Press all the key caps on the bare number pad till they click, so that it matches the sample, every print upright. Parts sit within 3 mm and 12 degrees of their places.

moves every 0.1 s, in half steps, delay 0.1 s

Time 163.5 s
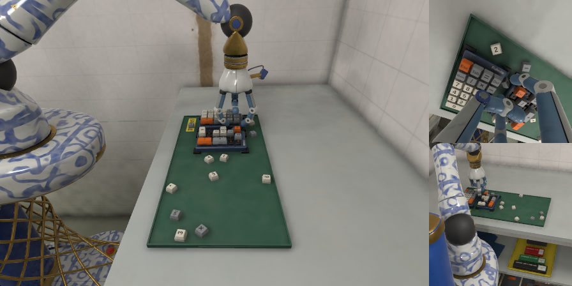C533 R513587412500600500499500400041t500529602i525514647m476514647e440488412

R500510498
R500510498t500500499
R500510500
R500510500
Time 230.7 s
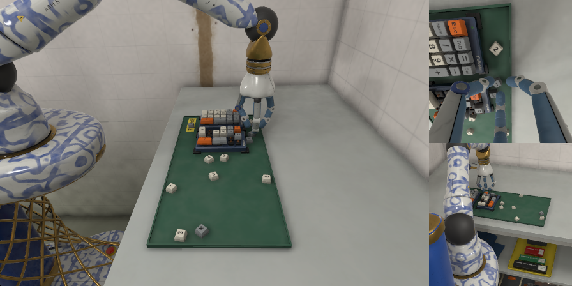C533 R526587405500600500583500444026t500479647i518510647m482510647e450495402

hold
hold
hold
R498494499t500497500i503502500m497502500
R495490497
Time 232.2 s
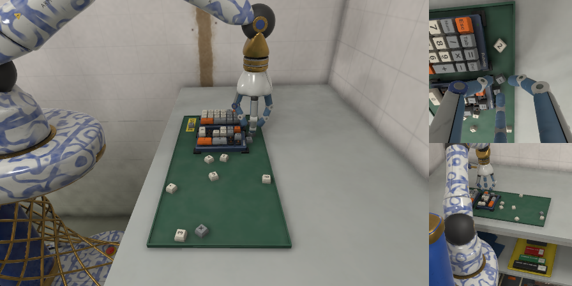C533 R525586404500600500582500443030t500477646i520511646m480512646e449493401

R507500502500498500500t500504499i495497498m505497498
R507500502t500507497i492495496m509495496
R505500503t500509496i489494495m511494495
R503504503t500497502i504502503m496502503
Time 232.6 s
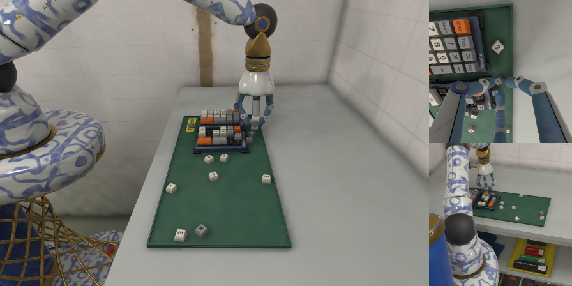C533 R526586405500600500583500444014t500484644i512507643m487507643e450494401

R502506501
R502506500
R500506500
Rm499501500
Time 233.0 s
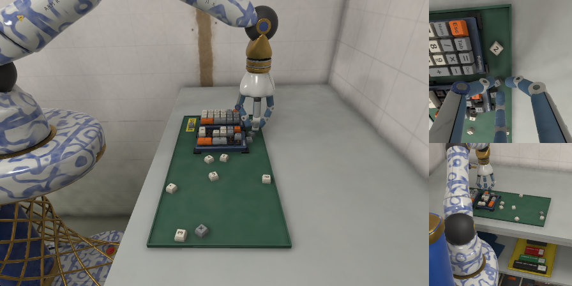C533 R526587405500600500583500444025t500479647i517510647m482510646e450495401

R500500500
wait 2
Rt500504501i503502500m497502500
Rt500509497
Rt500512494
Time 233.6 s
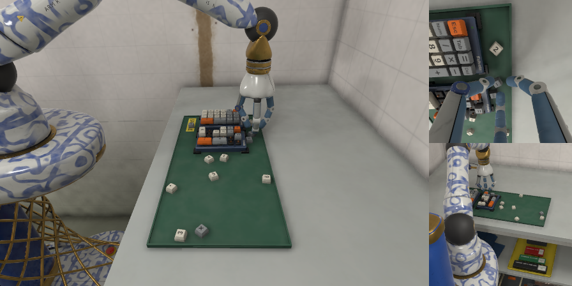C533 R526587405500600500583500444026t500481647i519511647m481511646e450495401

Rt500512494
Rt500512493
Rt500511492
Rt500511492
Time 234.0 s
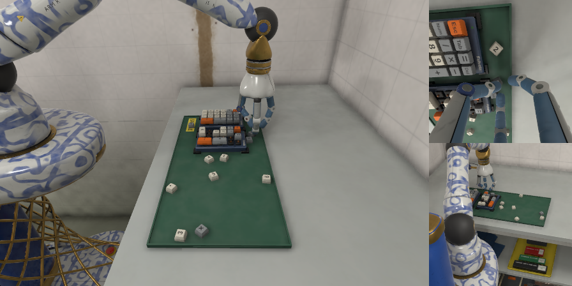C533 R526587405500600500583500444019t500497639i521512647m479512646e450495401

Rt500510491
Rt500510491
Rt500509491
Rt500508490
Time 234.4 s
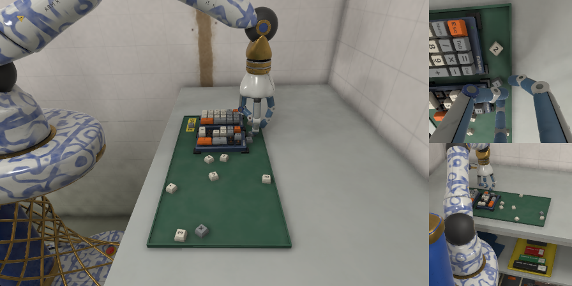C533 R526587405500600500583500444023t500510628i521512647m479512646e450495401

Rt500507492
R500498500500498500500t500507493
R498488499500490500500t500507493
R498478499500478500500t500507493
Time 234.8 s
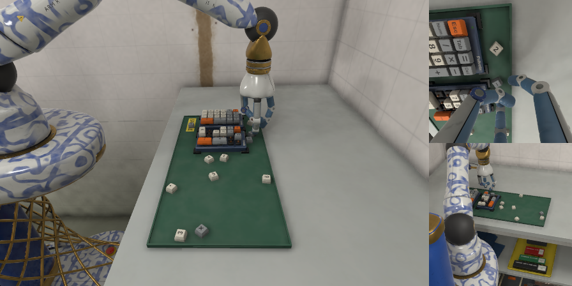C533 R526587405500600500584500445029t500519618i521512647m479512646e450495401

R495474497500460500500t500505493
R493476496500442500500t500503495
R488486495500424502500t500502497
R488496495500414502500t500501497
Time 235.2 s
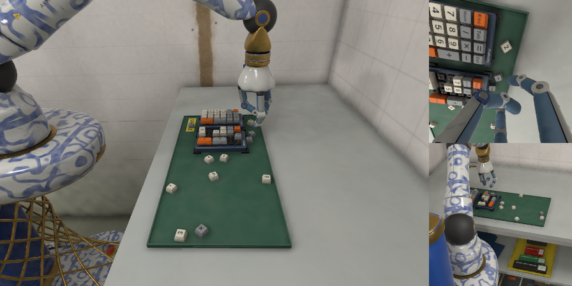C533 R525582404501600500598499478033t500525610i521512647m479512646e448490398

R490500494500420502500t500501497
R490500494500434502500
R493498498500454500500t500501497
R498498499500472500500
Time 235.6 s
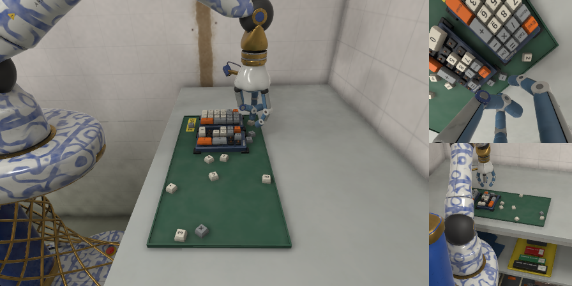C533 R523582403500600500594500533034t500526607i521512647m479512646e447488394

R498500500498486500500t500501497
hold
R500500500t500500497
hold
